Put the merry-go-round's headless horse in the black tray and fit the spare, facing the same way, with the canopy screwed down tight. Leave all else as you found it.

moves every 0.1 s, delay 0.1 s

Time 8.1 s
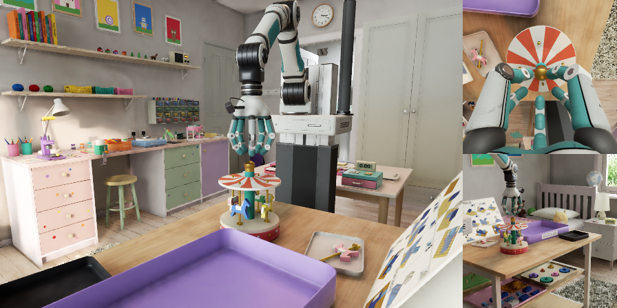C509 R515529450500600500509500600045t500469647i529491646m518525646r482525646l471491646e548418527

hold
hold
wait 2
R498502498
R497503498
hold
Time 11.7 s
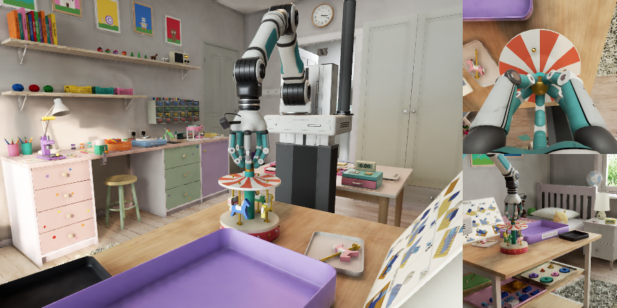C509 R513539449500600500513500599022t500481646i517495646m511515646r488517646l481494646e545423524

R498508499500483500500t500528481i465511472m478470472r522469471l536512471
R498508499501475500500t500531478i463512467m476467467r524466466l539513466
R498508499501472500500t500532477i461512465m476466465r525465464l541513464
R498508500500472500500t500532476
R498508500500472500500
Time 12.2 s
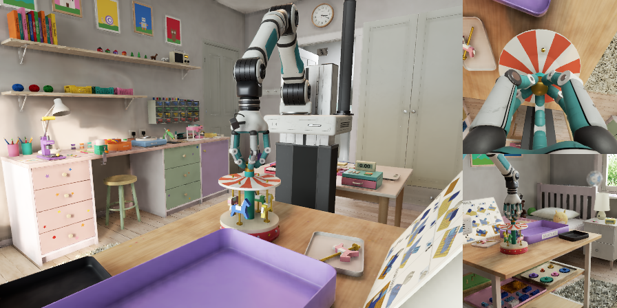C509 R513539449500600500477500597022t500482646i517495645m511516645r488516646l481494646e545423523

R498508500501478500500
R498508500501489500500
hold
hold
R498506500
R498503500500496500500
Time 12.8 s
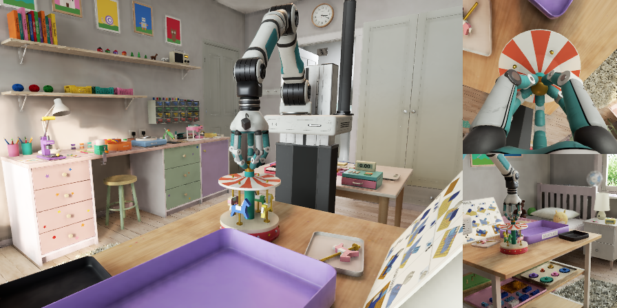C509 R513539449500600500454500589022t500482646i517495645m511515645r488516646l481494646e545423523

R498503500500477500500
R498503500500458500500
R498503500500448500500
R498503500500445500500i462512466r526465463l540514463
R498503500500445500500
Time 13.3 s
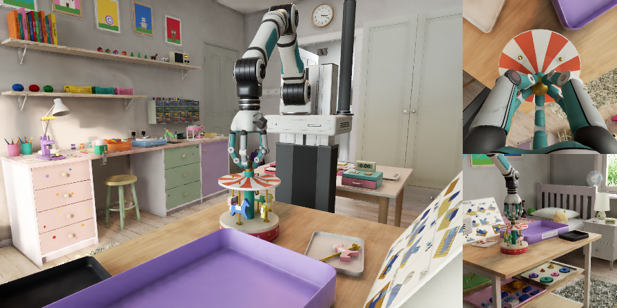C509 R513539449500600500416500555022t500482646i517495645m511515645r488516646l481494646e546423524

R498503499500445500500
R497503499500445500500
R497503499500445500500
R498503499500446500500
R498503499500446500500
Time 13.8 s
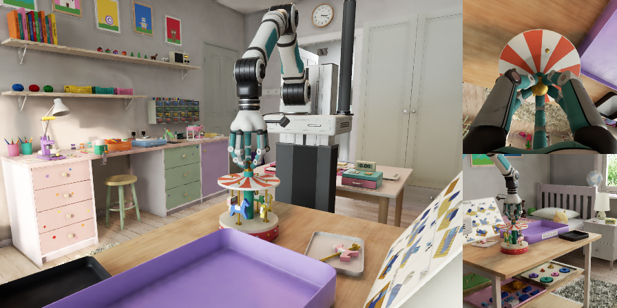C509 R513539450500600500409500459022t500482646i517495645m511515645r489517646l481494646e545423524

R498503499500445500500
R498503498500445500500
R498503498500445500500
R498503498500445500500
R499503499500445500500
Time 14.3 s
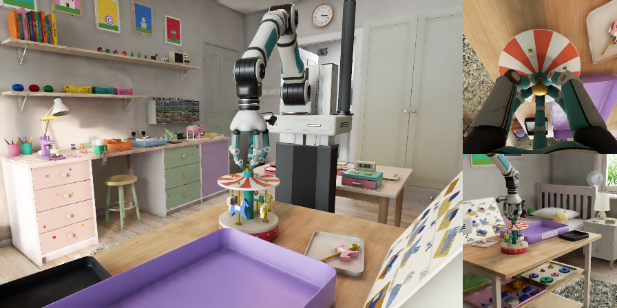C509 R513539450500600500485500401022t500482646i517495645m511515645r489517646l481494646e545422524

R499503498500445500500
R499503498501446500500
R499503499500446500500
R499503499500445500500
R499503499500445500500i462512467l540513464
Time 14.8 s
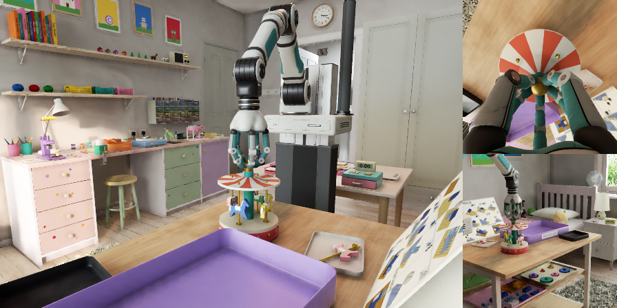C509 R513539449500600500575500434022t500482646i517495645m511515645r489517646l481494646e545423524

R499503499501445500500
R499503499500445500500
R499503499500445500500
R499503500500446500500
R499503500501446500500
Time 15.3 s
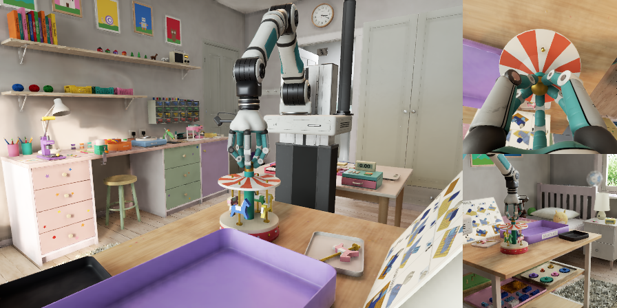C509 R513539449500600500596500528022t500482646i517495645m511515645r489517646l481494646e545422524

R499503500501449500500
R499503499500467499500
R499503499500487499500
hold
hold
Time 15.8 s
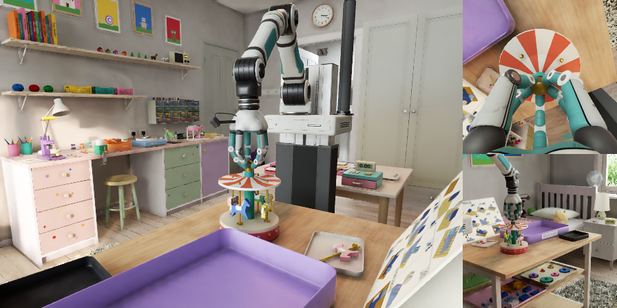C509 R513538449500600500557500582022t500482646i517495645m511515645r489517646l481494646e545423524

R499502500t500525483i470509478m480472476r521472475l533511475
R499500500t500509495i489504494m492489493r508489493l513504493
Rt500499500i500501500m500500501r500500501l501500500
Ri500500499m500501500r500501500l499500500
Ri500500499
R498502499500504500500t500500499i500500499m500500499r500500499l500500499
R498502499500522500500t500498499i502500499m501502499r499502499l498500499
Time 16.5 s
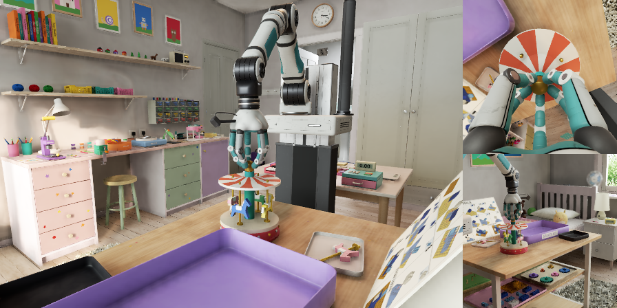C509 R513538450500600500556500583027t500479647i519494646m512517647r487518647l479493647e546422524

R498501499500541500500t500493499i507498500m504506499r496505499l494498499
R498501499500550500500t500489500i510497501m506509500r494508500l490496500
R498501498500552500500t500492501i508497501m505506501r495505501l493497501
R499502498500553500500r498502501l497499501
R499502499500553500500
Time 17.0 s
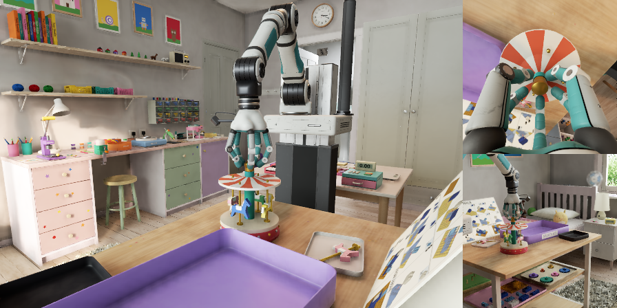C509 R513538450500600500596500527044t500469646i528492646m517524646r482525646l471490646e546422524

R498502499500553500500
R498501499500552500500
R498501499500552500500
R499501499500553499500
R498501499500553499500
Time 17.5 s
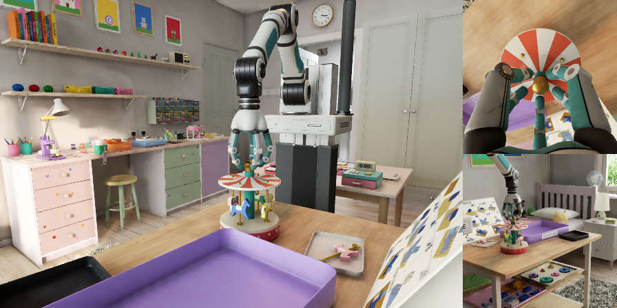C509 R513538450499600500577500436046t500468647i529491646m518525646r482525647l471491647e546422524

R498502499500552500500
R498502499501552500500
R499501499500553500500
R498501499500553500500
R498501499500552500500
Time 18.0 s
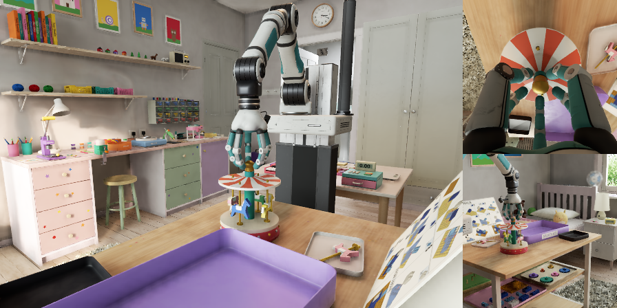C509 R513538449500600500489500401046t500468647i529491646m518525646r482525647l471491647e546422524

R498502499500552499500
R499502499500553499500
R498502499500553500500
R498501499500552500500
R499501499500552500500
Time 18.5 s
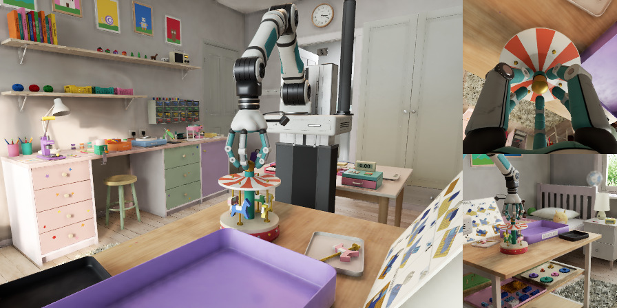C509 R513538449500600500412500453046t500468647i529491646m518525646r482525647l471491647e545422524

R499501499500553500500
R498502499500553500500
R498502499500553500500
R498501499500552500500
R499501499500552500500
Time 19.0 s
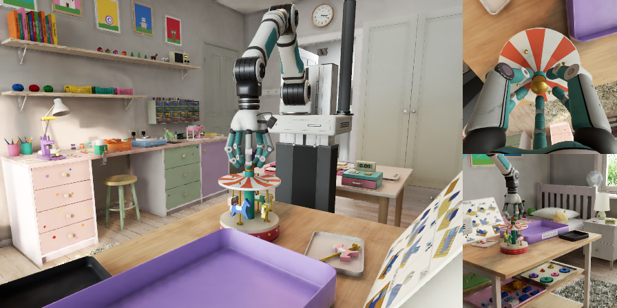C509 R513538450500600500412500547046t500468647i529491646m518525646r482525647l471491647e546422524

R498501499500553500500
R498502499500553500500
R498502499500552500500
R499501499500549500500
R499501499500531500500
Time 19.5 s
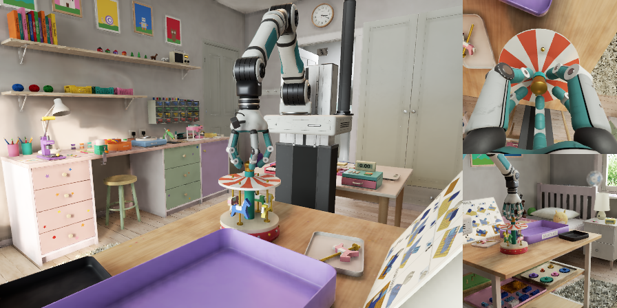C509 R513538450500600500489500599046t500468647i529491646m518525646r482525647l471491647e546422524

R498501499500511500500
R498502499
hold
Rt500502500i499500500m499499500r501498500l502500500
Rt500505500i496501500m497496500r503496500l505501500
Rt500505500r503496500
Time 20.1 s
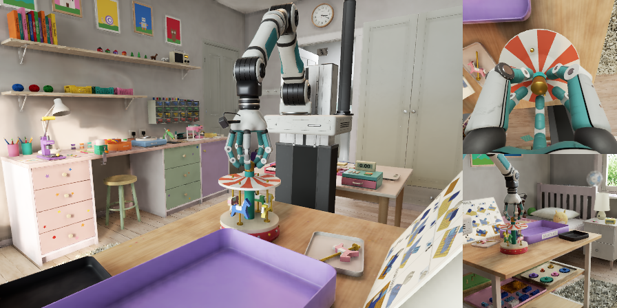C509 R513538450500600500516500599045t500469647i529491646m518525646r482524647l471491647e546422524

Rt500505500i496501500m497496500r503496500l505502500
Rt500505500i496501500m497496500r503495500l505502500
Rt500505500i496501500m497496500r503495500l505502500
Rt500505500i496501500m497496500r503495500l505502500
Rt500505500i496501500m497496500r501499500l501500500
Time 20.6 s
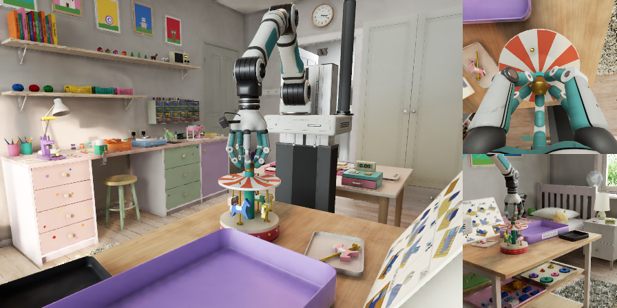C509 R513538450500600500516500599030t500477647i524492646m514519647r486518647l478493647e546422524

Rt500501500i496502500m497496500
Rt500500499i495502500m499500500
Ri495502500
Rt500503499i499500499m498497499r502497498l503501499
Rt500515493i483505489m488482488r513482488l520507489
Rt500526484i468510475m479470474r522470474l535512475
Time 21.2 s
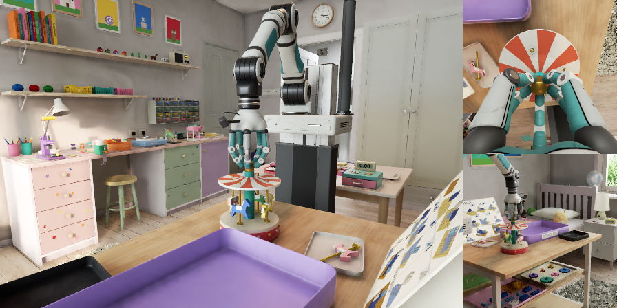C509 R513538450500600500516500599027t500479647i519494647m512517647r487518648l478493647e546422524

Rt500533476i460513463m474464461r527464462l542514462
R498502499t500530479i463512468m475467466r524466466l539513467
R498503499500497500500t500524484i470510476m479473474r520471474l533511475
R499503499500479500500t500523486i471510479m480474477r519472477l531510478
R499503499500459500500t500524484i470511476m479472474r520471474l533511475
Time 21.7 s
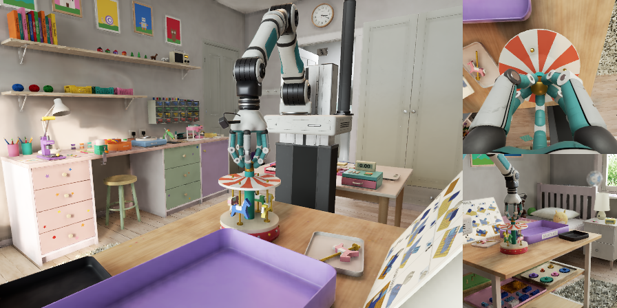C509 R513538450500600500514500599022t500481646i517494645m511514646r489516646l480493646e546422524

R499503499500449500500t500527482i466512472m477470470r522468470l537512471
R498503499500447500500t500530479i463513467m475467465r524465465l540513466
R498503500500447499500t500531477i462513465m474466462r525464463l541514463
R498502500501446500500
R498502500500446500500m474466463
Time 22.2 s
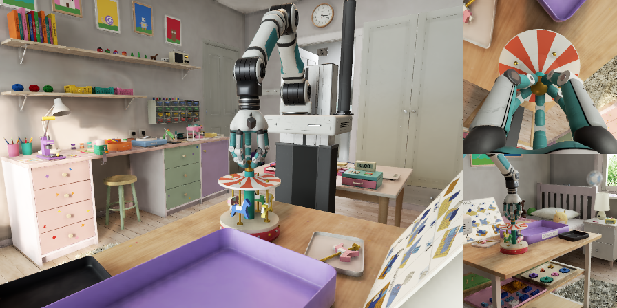C509 R513538449500600500434500575021t500481646i517495645m511514646r489516646l481493646e545422524

R499502499500447500500
R498502499500448500500
R498502499500447500500
R498502499500447499500
R498502499500448499500
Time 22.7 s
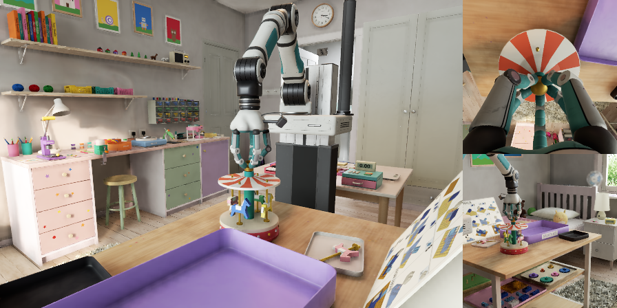C509 R513538450500600500401500487021t500481646i517495645m511514646r489516646l481493646e546422524

R498502499500448500500
R498502499500447500500
R498502499500447500500
R498502498500447500500
R498502498500447500500
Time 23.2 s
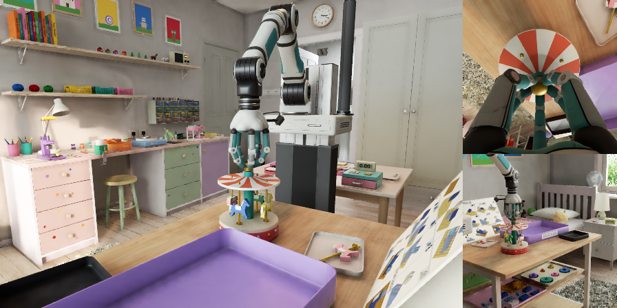C509 R513538450500600500455500411021t500481646i517495645m511514646r489516646l481493646e546422524

R498502498500448499500
R498502499500448499500
R498502499500447500500
R499502499500447500500
R499502498501447500500
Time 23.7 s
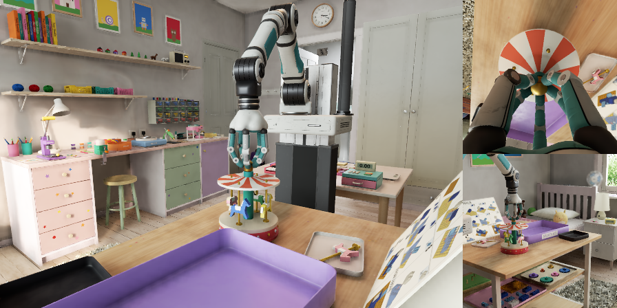C509 R513538450500600500549500413021t500481646i517495645m511514646r489516646l481493646e545422524

R499502499501448500500
R499502499500448500500
R499502499500447500500
R498502499500447500500
R499502499500447500500
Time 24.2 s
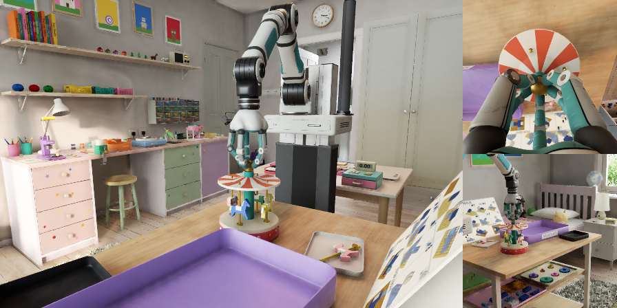C509 R513538450500600500600500491021t500481646i517495645m511514646r489516646l481493646e546422524

R499502499500448500500t500530478i462513466m473467463r524464463l541515463
R499502499500448500500
R498502499500451500500
R498502499500469500500
R498502499500488500500
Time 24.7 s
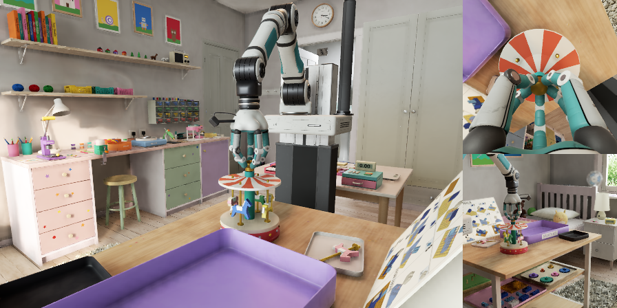C509 R513538449500600500565500576021t500481646i516495645m511515646r488516646l480493646e546422524

hold
hold
R499501500t500524485i470510476m478473474r520470474l534512474
Rt500509495i488504493m492490493r508488493l513505493
R498500499t500499500i500500501m500500501r500500501l500500501
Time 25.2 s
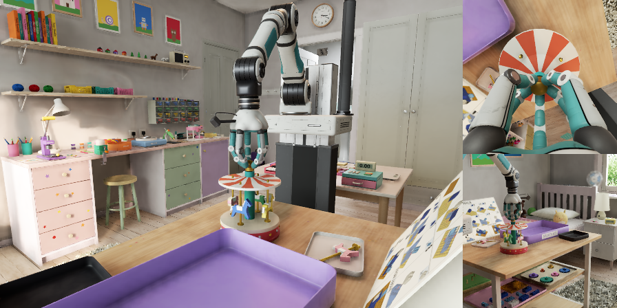C509 R513538450500600500556500583022t500481646i517495645m511515646r488516646l480493646e546422524

Ri501500500m500501500r500501500l499500500
Rr500500499
R498502499500504500500t500500499i500500499m500500499r500500499l500500499
R498502499500522500500t500498499i502500499m501501499r499501499l499499499
R498501499500541500500t500493500i507498500m505507499r496505499l495498499
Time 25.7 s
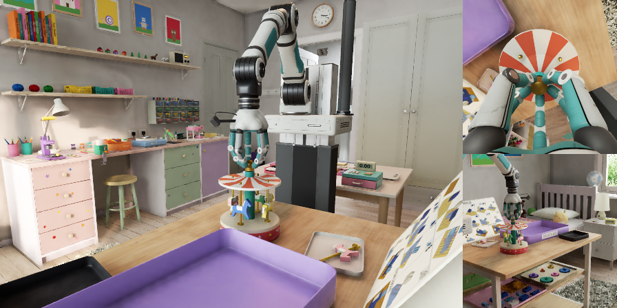C509 R513538450500600500561500579027t500479646i519494646m512517647r487519647l477493647e546422524

R498501499500550500500t500490500i510497500m507510499r494508499l491497499
R499501499500552500500t500493501i508497501m505508500r495506500l493498500
R499502499500553500500i505498501m503504501r498503501l497499501
R499501498500553500500
R498501498500553499500
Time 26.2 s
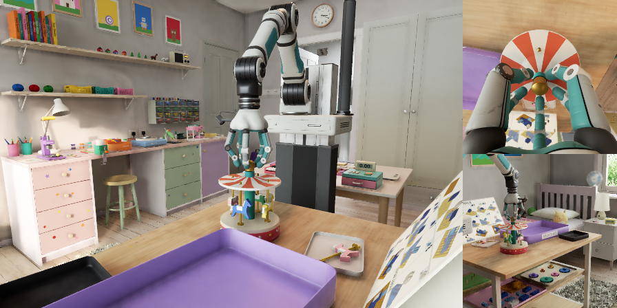C509 R513538450500600500600500498047t500469646i528491646m519526646r481526647l470490647e546422524

R498501499500553499500
R498502500501552500500
R498502499501552500500
R499502498500553500500
R498501499500553500500
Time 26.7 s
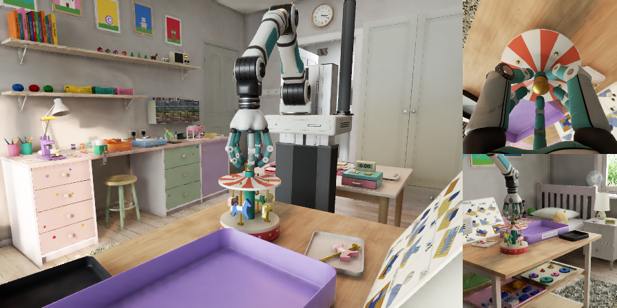C509 R513538449500600500554500416047t500469647i529491646m519526647r482526647l470490647e546422524

R498501499500552500500
R498501499500552500500
R499502499500553500500
R499502499500553500500
R498502499500552500500
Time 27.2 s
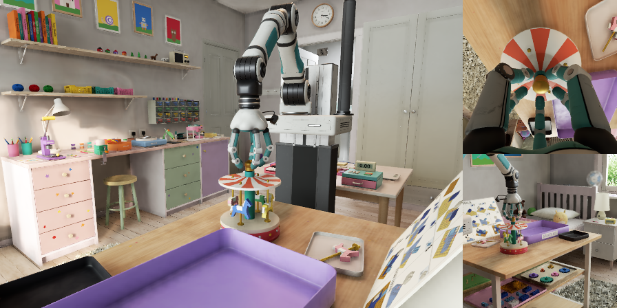C509 R513538450500600500461500408047t500469647i529491646m519526647r482526647l470490647e546422524

R498501499500552499500
R498501499500553499500
R498501499500553500500
R498502499500552501500
R499502499500552500500
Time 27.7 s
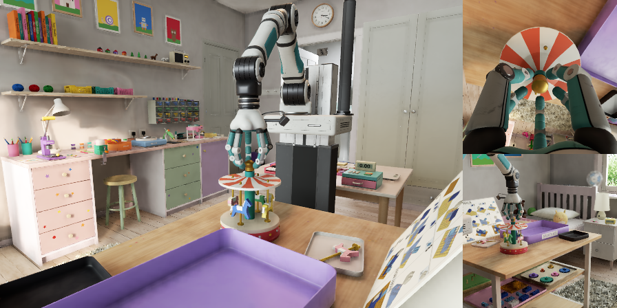C509 R513538450500600500402500481047t500469647i529491646m519526647r482526647l470490647e546422524

R499501499500553500500
R498501499500553500500
R498501499500552500500
R498502499500552500500
R498502499500553500500
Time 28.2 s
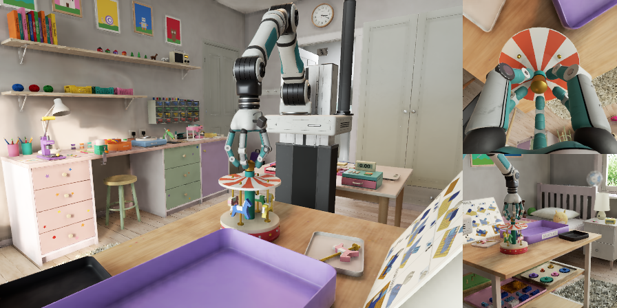C509 R513538450500600500429500570047t500469647i529491646m519526647r482526647l470490647e546422524

R498501499500553500500
R499501499500553500500
R499501499500549500500
R499502499500531500500
hold
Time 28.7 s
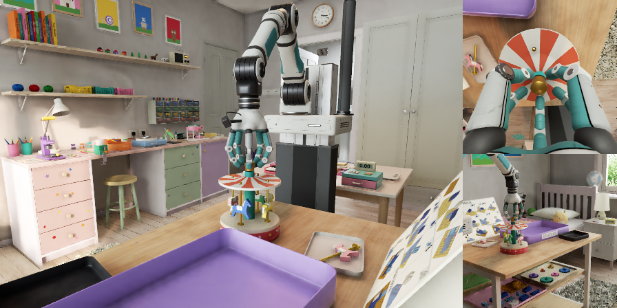C509 R513538450500600500513500599047t500469647i529491646m519526647r482526647l470490647e546422524

R498501499
R498501499
R498501499500500500500t500502500i499500500m499499500r501498500l502501500
Rt500505500i496501500m497496500r503495500l505502500
Rt500505500m497496500r503495500l506502500
Rt500505500i496501500m497496500r504495500l506502500
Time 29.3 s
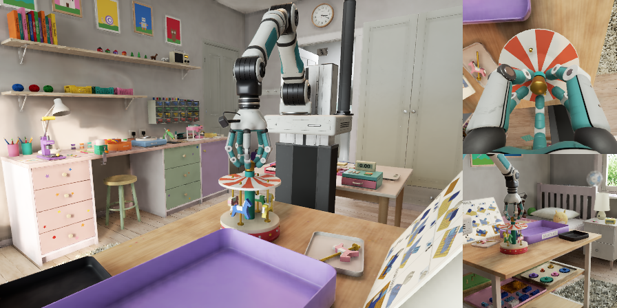C509 R513538450500600500517500599041t500473647i527491647m517524647r483523647l473491647e546422524

Rt500505500i496502500m497496500r504495500l506502500
Rt500505500i496502500m497496500r504495499l506502499
Rt500505500i495502500m497496500r504495499l502501499
Rt500501500i495501500m497495500r501499499l501500499
Ri495501500m497495500
